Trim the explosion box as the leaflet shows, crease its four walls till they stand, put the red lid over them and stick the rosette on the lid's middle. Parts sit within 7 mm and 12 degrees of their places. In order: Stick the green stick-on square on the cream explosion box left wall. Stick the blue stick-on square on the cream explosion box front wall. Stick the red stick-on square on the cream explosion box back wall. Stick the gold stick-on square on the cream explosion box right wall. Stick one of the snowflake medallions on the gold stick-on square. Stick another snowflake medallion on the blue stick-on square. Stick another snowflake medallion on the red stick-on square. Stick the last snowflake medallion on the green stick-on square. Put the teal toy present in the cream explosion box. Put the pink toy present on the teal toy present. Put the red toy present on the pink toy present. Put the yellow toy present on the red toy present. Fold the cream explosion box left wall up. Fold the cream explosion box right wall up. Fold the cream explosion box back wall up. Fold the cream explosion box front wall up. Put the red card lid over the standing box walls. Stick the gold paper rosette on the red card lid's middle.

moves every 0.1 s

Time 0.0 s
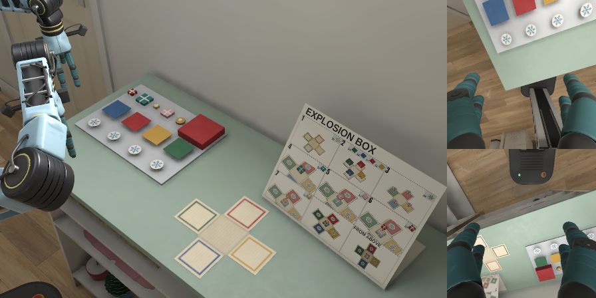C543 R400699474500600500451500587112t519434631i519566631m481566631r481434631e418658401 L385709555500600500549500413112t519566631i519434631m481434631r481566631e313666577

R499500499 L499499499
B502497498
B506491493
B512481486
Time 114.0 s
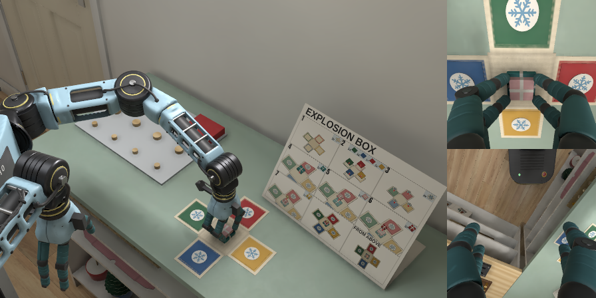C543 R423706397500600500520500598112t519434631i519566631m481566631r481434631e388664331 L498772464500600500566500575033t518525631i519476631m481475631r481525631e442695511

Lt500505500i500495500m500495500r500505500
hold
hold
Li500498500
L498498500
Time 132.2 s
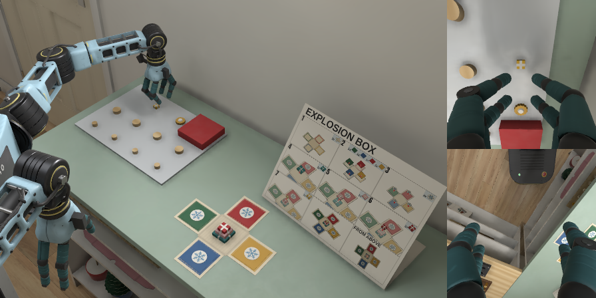C543 R423706398500600500520500598112t519434631i519566631m481566631r481434631e388665331 L446761597500600499567501574027t518522631i519478631m481478631r481522631e378707562

hold
hold
L499499500
hold
hold
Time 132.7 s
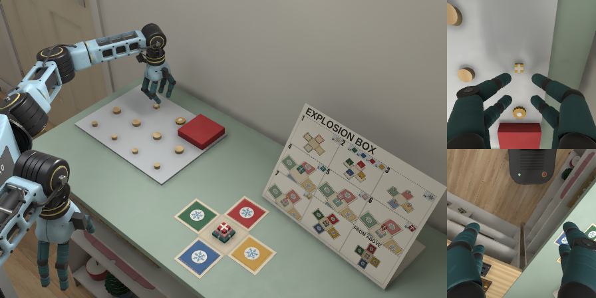C543 R423706398500600500520500598112t519434631i519566631m481566631r481434631e388665331 L446762598500600500567500574027t518522631i519478631m481478631r481522631e378707562

L498508498
L498516497e499507499
L497523496e497505499
L498524497e499505499
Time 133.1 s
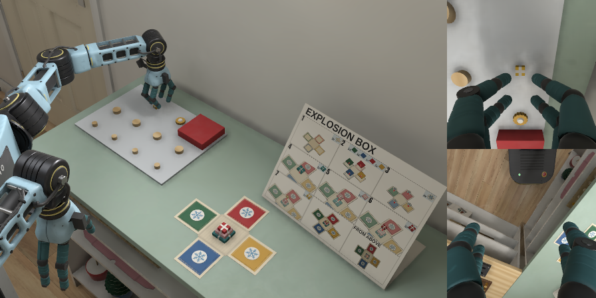C543 R423706398500600500520500598112t519434631i519566631m481566631r481434631e388665331 L445767597500600500567500574027t518522631i519478631m481478631r481522631e378709561

L498522498
L498517499
L498510499
hold
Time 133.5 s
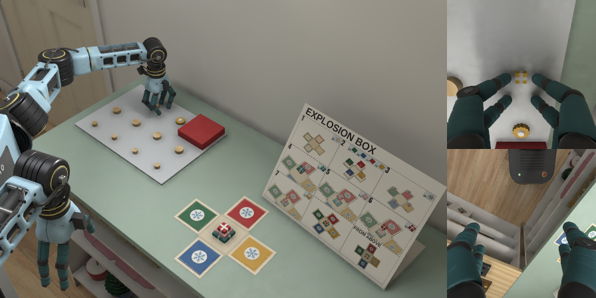C543 R423706398500600500520500598112t519434631i519566631m481566631r481434631e388664331 L445773597500600500567500574027t518522631i519478631m481478631r481522631e378709561

hold
Lt500495500i500505500m500505500r500495500
hold
Lt500495500i500505500m500505500r500495500
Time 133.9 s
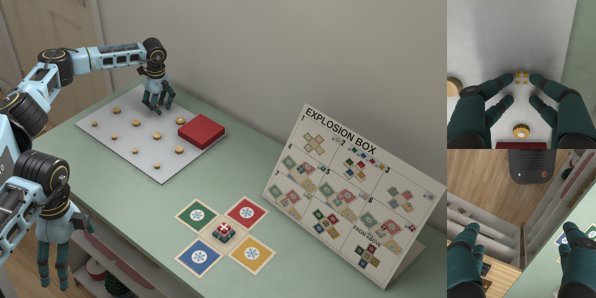C543 R423706397500600500520500598112t519434631i519566631m481566631r481434631e388664331 L445773597500600500567500574020t518518631i519482631m481481631r481519631e378709561

Lt500495500i500505500m500505500r500495500
Lt500496500i500505500m500505500r500495500
Lt500498500i500504499m500504499r500495499
Lt500496498i500508497m500507497r500493497
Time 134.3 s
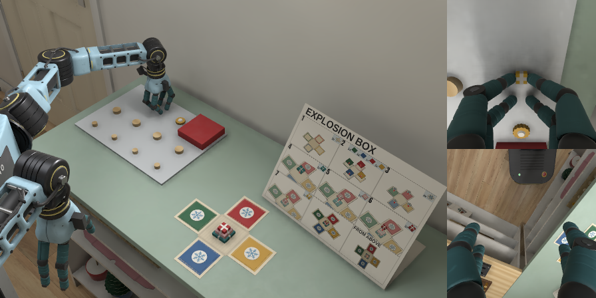C543 R423706397500600500520500598112t519434631i519566631m481566631r481434631e388664331 L445773597500600500567500574013t518515631i519485631m481486631r481513631e378709561

Li500507497
Lt500494498i500508497m500506498r500494498
hold
Li500507498
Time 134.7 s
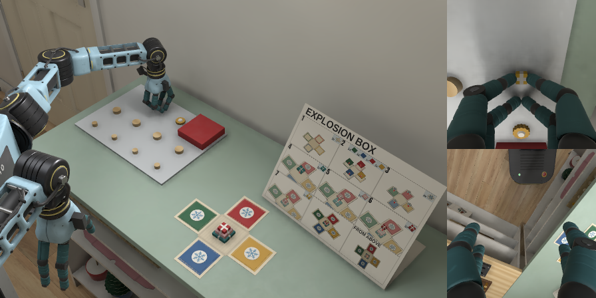C543 R423706398500600500520500598112t519434631i519566631m481566631r481434631e388664331 L445773597500600500567500574012t518514631i519486631m481492628r481508628e378709561

hold
hold
L499488500
L500476498
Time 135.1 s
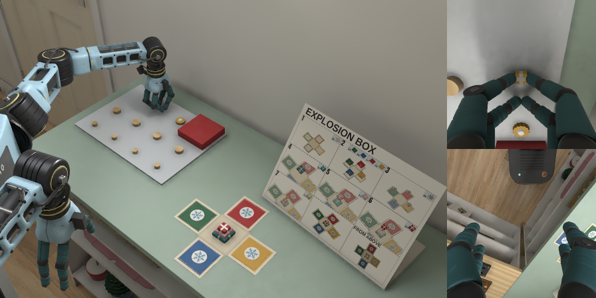C543 R423706398500600500520500598112t519434631i519566631m481566631r481434631e388664331 L445771597500600500567500574012t518513631i519485631m481492629r481507629e378709561

L503464491
L507459482
L514468466e501499500
L520482452e505501500
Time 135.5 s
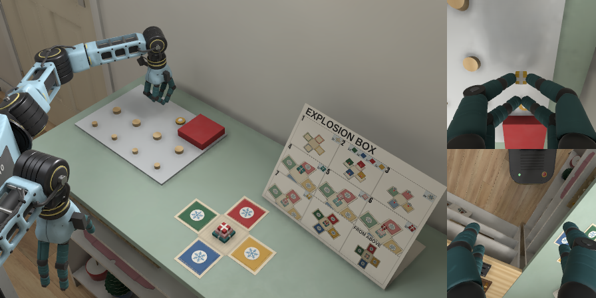C543 R423706397500600500520500598112t519434631i519566631m481566631r481434631e388664331 L448760590500600500567500574012t518513631i519485631m481492629r481507629e377708561

L524494442500500500500
L525498438
L525499437
L525499437
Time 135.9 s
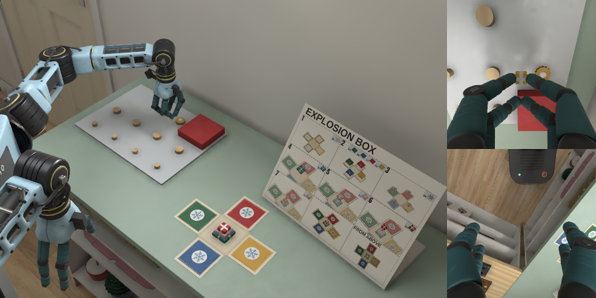C543 R423706398500600500520500598112t519434631i519566631m481566631r481434631e388665331 L457759569500600501567499574012t518513631i519485631m481492629r481507629e380707561

L525499437
L525499437
L525500438
L525499437
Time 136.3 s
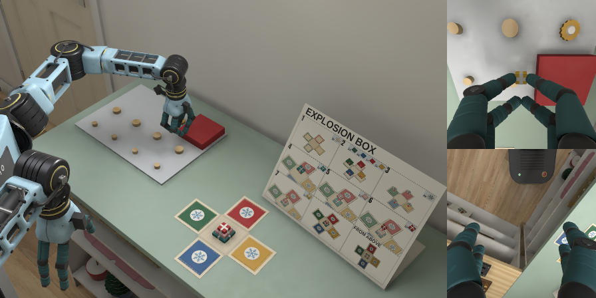C543 R423706398500600500520500598112t519434631i519566631m481566631r481434631e388665331 L466759548500600501567499574012t518513631i519485631m481492629r481507629e389703561

L525499437
L525499437
L525499437e543479482
L526499437t500496499i500509497e546479478
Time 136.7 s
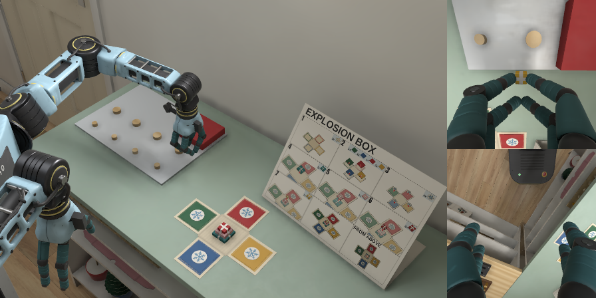C543 R423705398500600500520500598112t519434631i519566631m481566631r481434631e388664331 L475759527500600501567500574012t518513631i519485631m481492629r481507629e403697556

L526499438e547478473
L525499438
L525499437
L525499437
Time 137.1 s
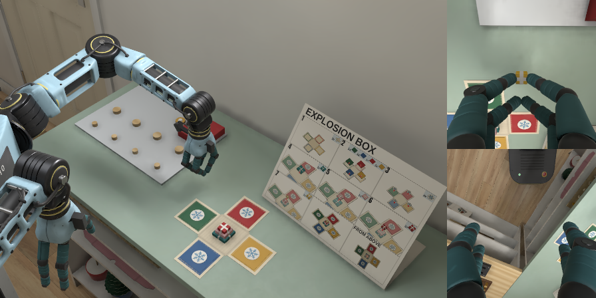C543 R423706397500600500520500598112t519434631i519566631m481566631r481434631e388664331 L483759505499600501567500574012t518514631i519486631m481492629r481507629e418690547

L525499437
L525499437
L525499437
L525499437
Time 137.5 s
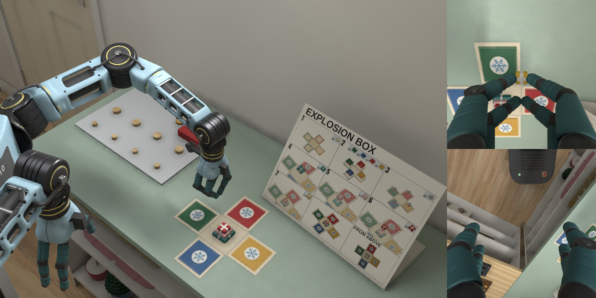C543 R423706397500600500520500598112t519434631i519566631m481566631r481434631e388664331 L492759484499600501567500574012t518514631i519486631m481492629r481507629e431688531

L525499438
L524500441
L520500450
L515500461
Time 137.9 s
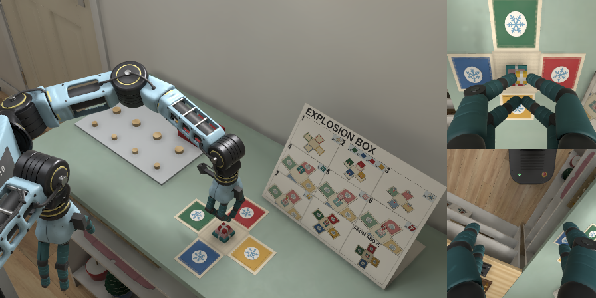C543 R423706397500600500520500598112t519434631i519566631m481566631r481434631e388664331 L500759465499600501567500574012t518514631i519486631m481492629r481507629e441689513

L508499476
L503499489
L500499497500499499500
hold
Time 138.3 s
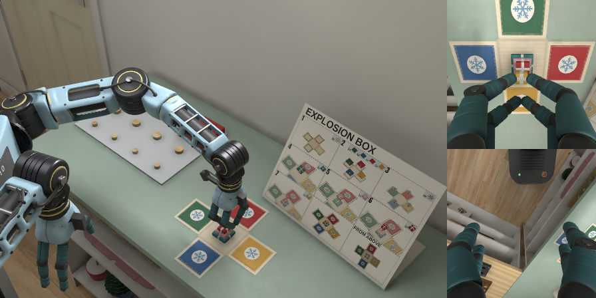C543 R423706397500600500520500598112t519434631i519566631m481566631r481434631e388664331 L502759461500600500567500575012t518514631i519486631m481492629r481507629e442690507

hold
L500509501499500499500
L500517502
L500522502
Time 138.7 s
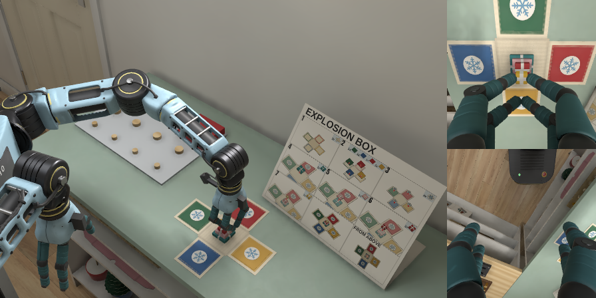C543 R423706397500600500520500598112t519434631i519566631m481566631r481434631e388664331 L502763461500600500566500575012t518514631i519486631m481492629r481507629e442691507

L499520502t500496499i500506498e501507497
L499513501t500499500i500502500
Lt500501500i500499500m500499500r500501500
Lt500503500i500497500m500496500r500504500
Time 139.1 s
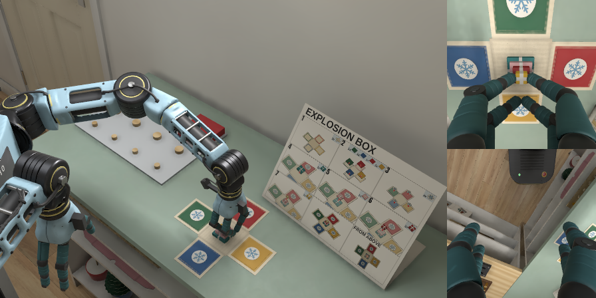C543 R423706397500600500520500598112t519434631i519566631m481566631r481434631e388664331 L502767461500600500566500575014t518515631i519485631m481492629r481508629e443693507

Lt500505499i500495499m500494500r500506500
Lt500506499i500494499m500492501r500509501
Lt500503500i500497500m500492502r500508502
Lm500494502r500507502
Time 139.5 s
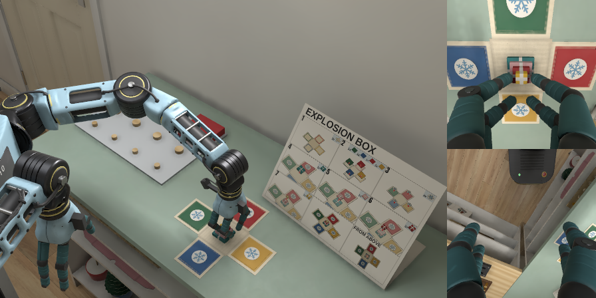C543 R423706397500600500520500598112t519434631i519566631m481566631r481434631e388664331 L502767461500600500566500575024t518520631i519480631m481484630r481516630e443693507

L498498500m500495501
L498492499m500497501r500503501
L497486498
L493488492
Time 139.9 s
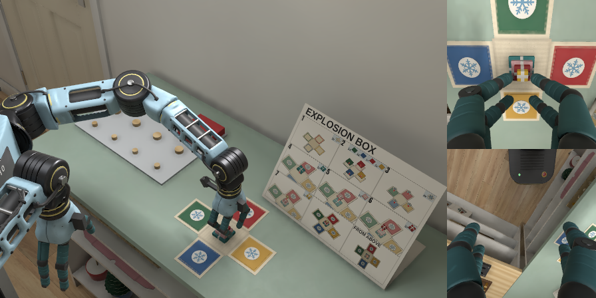C543 R423706397500600500520500598112t519434631i519566631m481566631r481434631e388664331 L502764461501600500566500575024t518520631i519480631m481480631r481519631e442692507

L489494488
L489502489
L493506493
hold
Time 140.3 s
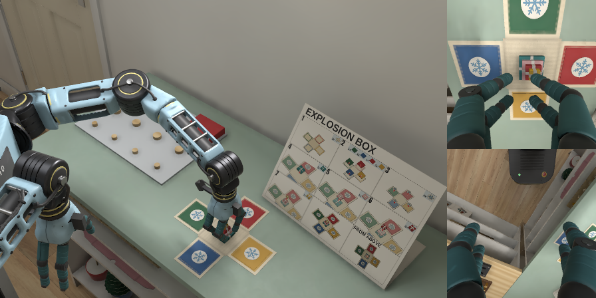C543 R423706397500600500520500598112t519434631i519566631m481566631r481434631e388664331 L499765458501600500566500575024t519520631i519480631m481480631r481519631e442691507

hold
L499503500
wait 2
L499495500
L499487500
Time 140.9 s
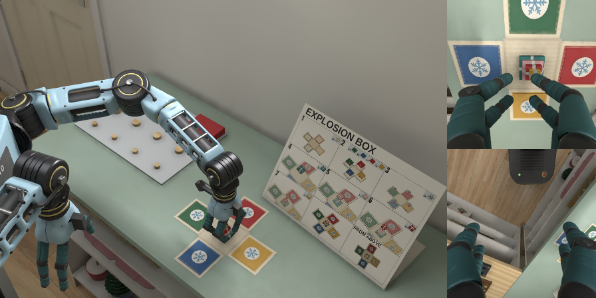C543 R423706397500600500520500598112t519434631i519566631m481566631r481434631e388664331 L499765457501600500567499575024t518520631i519480631m481480631r481519631e442691506

L499480500
L498479501
L498485501
hold
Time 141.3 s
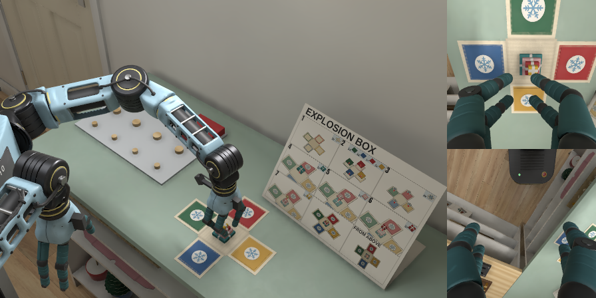C543 R423706397500600500520500598112t519434631i519566631m481566631r481434631e388664331 L499758458501600500566500575024t518520631i519480631m481480631r481519631e442688508

hold
hold
hold
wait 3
L498500501
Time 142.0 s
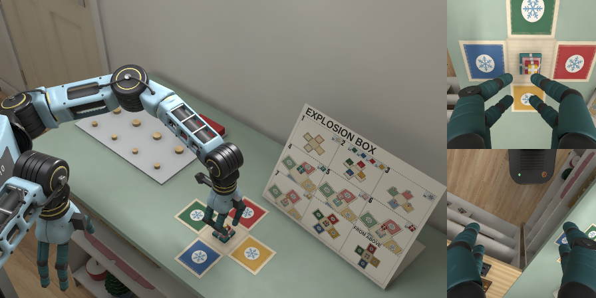C543 R423706397500600500520500598112t519434631i519566631m481566631r481434631e388664331 L499758458500600500566500575024t518520631i519480631m481480631r481519631e442688508

hold
hold
L499499500
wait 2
Lt500502501i500498501m500498501r500503501
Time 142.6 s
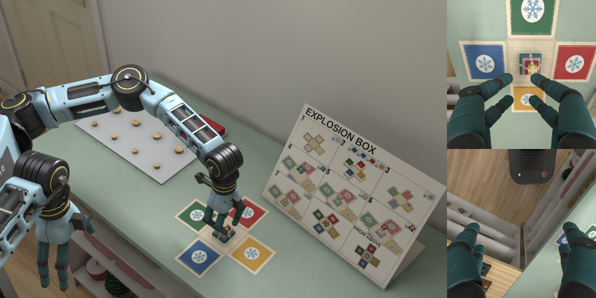C543 R423706397500600500520500598112t519434631i519566631m481566631r481434631e388664331 L499758458500600500566500575024t518520631i519480631m481480631r481520631e442688508

Lt500513503i500487503m500487503r500514503
Lt500529503i500470503m500470503r500530503
Lt500538500i500460500m500460500r500540500
Lt500534497i500465497m500465497r500535497
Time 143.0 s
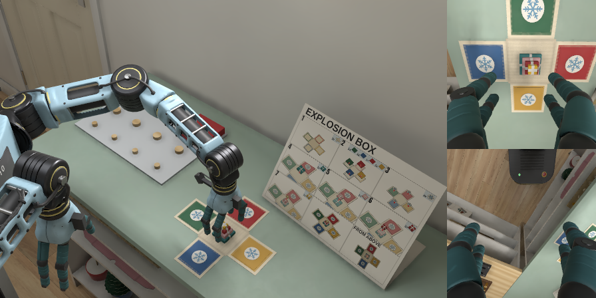C543 R423706397500600500520500598112t519434631i519566631m481566631r481434631e388664331 L499758458500600500566500575086t518552634i519450635m481450634r481550634e442688508

hold
Li500489497
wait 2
Lm500499500
hold
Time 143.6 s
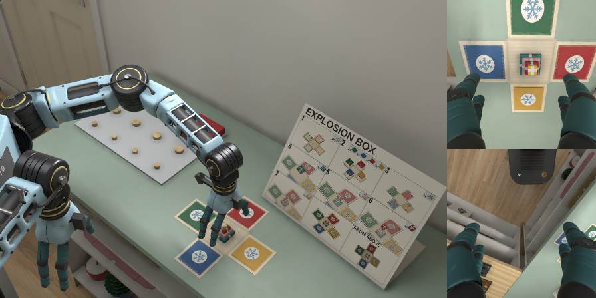C543 R423706397500600500520500598112t519434631i519566631m481566631r481434631e388664331 L499758458500600500566500575112t518566631i519434631m481434631r481566631e442688508

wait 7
Rt500512500i500488500m500488500r500512500 L496499502500504500500t500488500i500512500m500512500r500488500
L493499504500509499500
Rt500511500i500489500m500489500r500511500 L489499506499515498500t500489500i500512500m500511500r500488500
Rt500510499i500490499m500490499r500510499 L487500507499519498500t500490499i500511499m500510499r500489499
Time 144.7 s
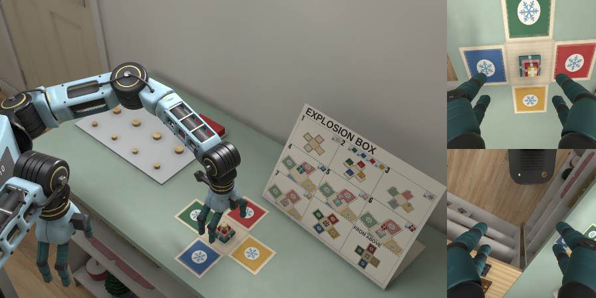C543 R423706397500600500520500598095t519445631i519556632m481556632r481444632e388664331 L498758458501600500571499570095t518556632i519444631m481444632r481556631e441688510

Rt500511498i500490499m500490499r500510499 L485500507499522498500t500490499i500511499m500511499r500489498
Rt500511494i500489496m500489496r500511496 L485500508499523499500t500489495i500511494m500511495r500489493
Rt500514485i500488488m500488488r500512488 L485499508499523499500t500488487i500513487m500512488r500486486
Rt500516483i500483482m500483482r500517482 L485499508499523498500t500484483i500517483m500517483r500483483
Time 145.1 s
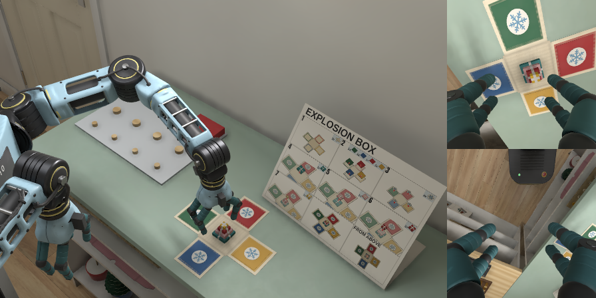C543 R423706397500600500520500598066t519460625i519542628m481542628r481458628e388664331 L493758461503600497588498547066t518541627i519459627m481458627r481541626e439687517

Rt500513486i500485484m500485484r500515484 L485500508499523498500t500486485i500514485m500515485r500486486
Rt500503496i500492492m500492492r500508492 L485500508499523498500t500490490i500511489m500511488r500490490
Rt500505497i500492497m500492497r500508497 L485500508499522499500t500493494i500508493m500508492r500493494
Rt500502498i500498497m500498497r500502497 L485500508499522499500t500499500i500502499m500502499r500498499e492497514
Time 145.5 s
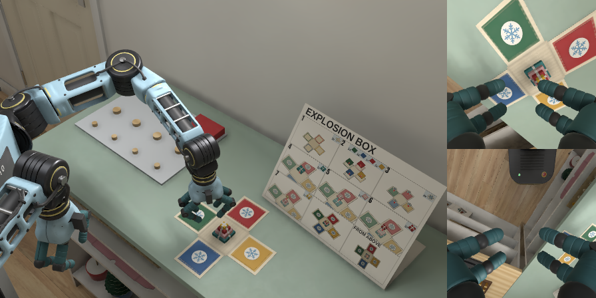C543 R423706397500600500520500598042t519471613i519529614m481529614r481471614e388664331 L488758464505600495597496524037t519527611i519473612m481473612r481527612e436687524

Rt500506497i500492496m500492496r500508496 L485500508500522499500t500498498i500501498m500501498r500499498e492497513
Rt500512494i500482489m500482489r500518489 L485499508500523498500t500500499i500500499m500501499r500500499
Rt500502499i500498499m500498499r500502499 L485499508499523498500t500498498i500504498m500504498r500497498
Rt500497500i500505500m500505500r500495500 L486499508499523498500t500500499i500500499m500500499r500500499
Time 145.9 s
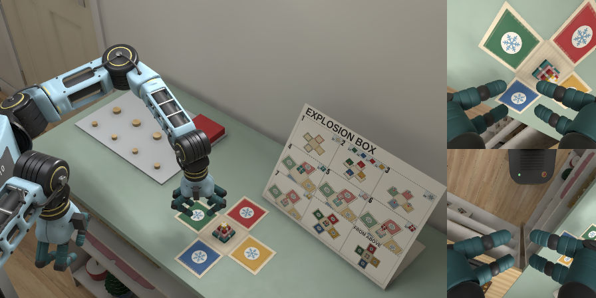C543 R423706397500600500520500598018t519481608i519516607m481516607r481484607e388665331 L483758467506600493600494493032t519524609i519476610m481476610r481525610e433687529

Rt500492502i500511503m500511503r500489503 L486500508499522499500t500498499i500503498m500503498r500496498
Rt500495502 L485500508499522499500t500499500i500501500m500501500r500499500
L485500508499522498500m500501500
L485499508499523498500
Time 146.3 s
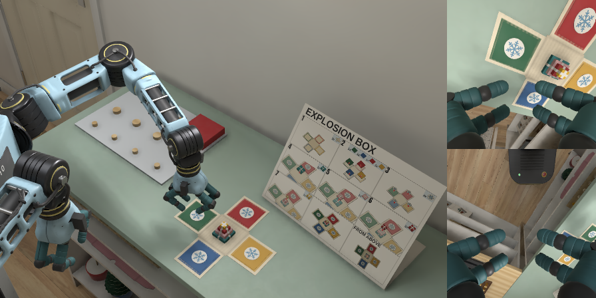C543 R423706397500600500520500598036t519474611i519526610m481526610r481474610e388665331 L478758470505599490594492467029t519523609i519477609m481477609r481523609e429688535

L485499508499523498500i500499500
L485499507499523499500
L485500507499522499500
L486500507499522498500
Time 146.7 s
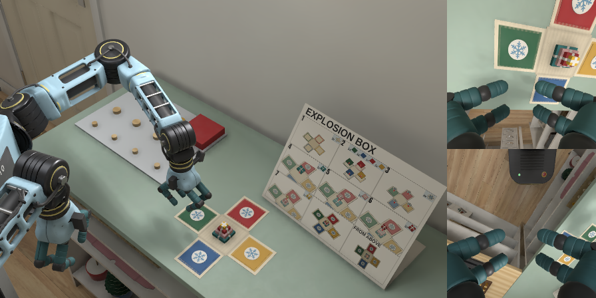C543 R423706397500600500520500598037t519473611i519526610m481526610r481474610e388665331 L473758472504599487581489443030t519523609i519477609m481477609r481523609e425690540

L485500508499522498500
L485500508500523498500
L485500508500523498500
L485500508499523498500
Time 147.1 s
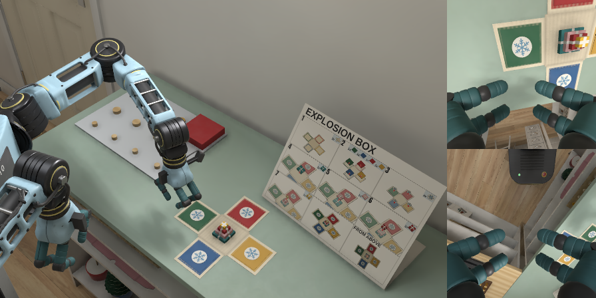C543 R423706397500600500520500598037t519473611i519526610m481526610r481474610e388665331 L468758475503599485562486423030t519523609i519477609m481477609r481523609e421691544

L486499508499522499500
L486499508499522499500e490500508
L486499507499523498500
L485500507499523498500
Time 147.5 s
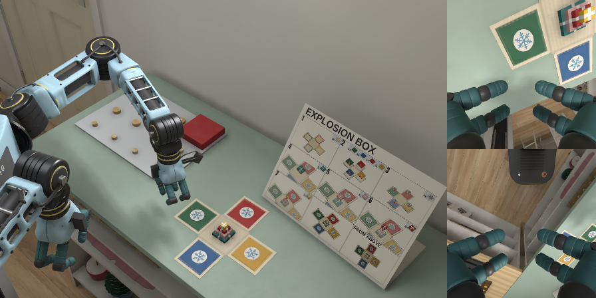C543 R423706397500600500520500598037t519473611i519526610m481526610r481474610e388665331 L464758478501599483539484409030t519523609i519477609m481477609r481523609e417692547

L485500507499522498500
L486500507500521499500
L488499506500518499500
L491500504500514499500
